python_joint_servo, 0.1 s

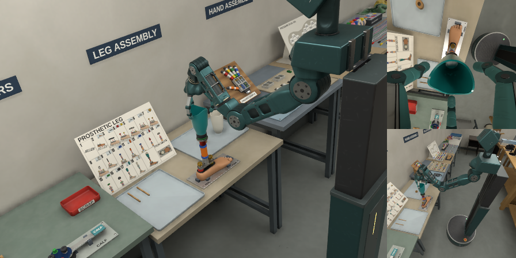R joints -5 50 92 -15 -104 -166, 619 17 374, 1 0 -100, -95 31 0, 98, tips 0 -57 152, 49 28 152, -50 29 152. Torso joints 715. Base. Camera -469 984 1119, 66 -56 -50, -70 -70 -14
arm.servo_j([-0.082, 0.876, 1.611, -0.259, -1.816, -2.892])
arm.gripper.move(0.098)
arm.move_thumb(0.000, -0.057, 0.152)
arm.move_index(0.049, 0.028, 0.152)
arm.move_middle(-0.050, 0.029, 0.152)
torso.move(0.715)
base.move(0.000, 0.000, 0.000)

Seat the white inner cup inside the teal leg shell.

arm.servo_j([-0.073, 0.956, 1.612, -0.262, -1.893, -2.916])
arm.gripper.move(0.089)
arm.move_thumb(0.000, -0.052, 0.152)
arm.move_index(0.043, 0.025, 0.152)
arm.move_middle(-0.043, 0.025, 0.152)
